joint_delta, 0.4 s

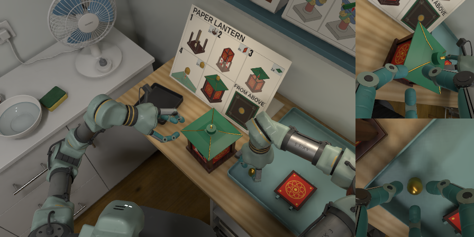R joints 102 45 -101 114 -115 101 -39, 451 -206 45, 0 0 -100, -24 -97 0, 38, tips 0 -28 147, 24 13 146, -23 14 147. L joints 56 30 -29 124 -140 105 -26, 493 47 162, 37 -71 -60, 27 -53 80, 32, tips 0 20 146, 17 -10 147, -23 -22 148. Torso joints 261. Base. Camera -32 -168 1033, 52 21 -83, 26 -96 -8

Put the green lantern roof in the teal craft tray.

R625485538445568630550507t500497500i503502500m496502500 L513543521492538533465493t500500500i500500500m506511499 B500500500
